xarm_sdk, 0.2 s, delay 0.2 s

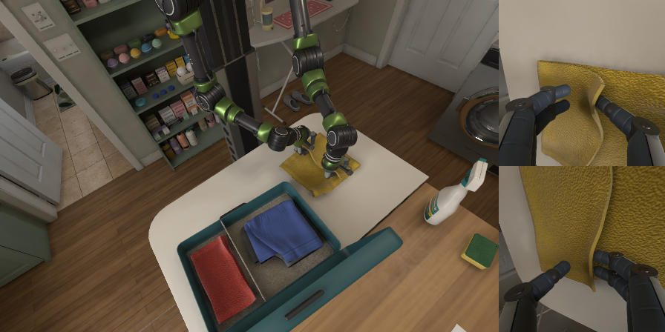R 409 31 38, 5 45 -89, -3 -89 -45, 30, tips 0 -24 145, 12 24 147, -12 23 146. L 580 27 37, 1 45 -89, -3 -89 -45, 31, tips 0 24 145, 12 -23 146, -12 -23 146. Base. Camera 872 -524 895, -53 27 -81, 60 79 -13
right.set_servo_cartesian([409.1, 31.2, 38.5, -153.2, -1.8, -2.7])
right.set_gripper_position(205)
right.move_thumb(0.0, -24.2, 145.3)
right.move_index(11.5, 23.7, 146.7)
right.move_middle(-11.5, 23.0, 146.4)
left.set_servo_cartesian([580.3, 27.4, 37.1, -153.2, 0.2, -1.7])
left.set_gripper_position(206)
left.move_thumb(0.0, 24.4, 145.2)
left.move_index(11.5, -23.3, 146.4)
left.move_middle(-11.5, -23.2, 146.3)
base.move(0.0, 0.0, 0.0)

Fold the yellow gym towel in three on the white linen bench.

right.set_servo_cartesian([408.8, 11.9, 35.1, -158.4, -2.2, -2.5])
right.set_gripper_position(203)
right.move_thumb(0.0, -23.9, 145.2)
right.move_index(11.5, 24.1, 147.3)
right.move_middle(-11.5, 22.8, 146.4)
left.set_servo_cartesian([579.7, 8.2, 36.2, -158.0, -0.1, -1.7])
left.set_gripper_position(204)
left.move_thumb(0.0, 25.1, 145.4)
left.move_index(11.5, -23.8, 146.7)
left.move_middle(-11.5, -23.0, 146.3)
